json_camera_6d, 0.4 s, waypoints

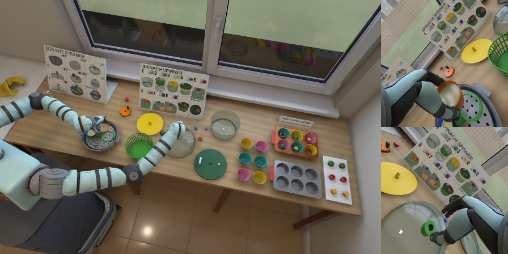R -67 27 1399, -4 51 86, 19 -84 51, 48, tips 13 9 105, 18 70 106, 3 69 105. L -487 2 1379, -3 51 86, -29 82 -50, 60, tips 12 -6 104, 17 -81 107, 3 -76 105. Base. Camera 1354, 3 -51 -86
{"right": {"position": [-0.067, 0.027, 1.399], "rotation": [-0.980, -0.185, 0.069, 0.194, -0.838, 0.510], "gripper": 0.048, "thumb": [0.013, 0.009, 0.105], "index": [0.018, 0.070, 0.106], "middle": [0.003, 0.069, 0.105]}, "left": {"position": [-0.487, 0.002, 1.379], "rotation": [0.957, 0.263, -0.126, -0.290, 0.818, -0.497], "gripper": 0.060, "thumb": [0.012, -0.006, 0.104], "index": [0.017, -0.081, 0.107], "middle": [0.003, -0.076, 0.105]}, "base": [0.000, 0.000, 0.000]}

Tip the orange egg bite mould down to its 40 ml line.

{"right": {"position": [-0.067, 0.027, 1.399], "rotation": [-0.980, -0.185, 0.070, 0.194, -0.838, 0.510], "gripper": 0.048, "thumb": [0.013, 0.009, 0.105], "index": [0.018, 0.071, 0.106], "middle": [0.003, 0.069, 0.105]}, "left": {"position": [-0.542, -0.036, 1.377], "rotation": [0.927, 0.335, -0.169, -0.374, 0.790, -0.487], "gripper": 0.045, "thumb": [0.013, -0.014, 0.104], "index": [0.017, -0.080, 0.107], "middle": [0.004, -0.071, 0.105]}, "base": [0.000, 0.000, 0.000]}
